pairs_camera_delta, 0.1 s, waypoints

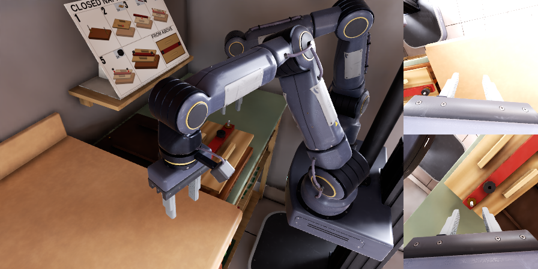R 99 -90 930, -1 79 61, -92 23 -31, 47. L -38 134 528, -2 79 61, -70 43 -58, 50. Base. Camera 680, 1 -79 -61

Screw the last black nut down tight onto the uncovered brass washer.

R: position x=-20 y=+35 z=-17 rotation rx=-0.1 ry=-10.7 rz=-8.1 | L: position x=+1 y=+0 z=+1 rotation rx=-0.2 ry=+0.0 rz=-0.6 | base forward=+0 left=+0 turn_left=+0.0
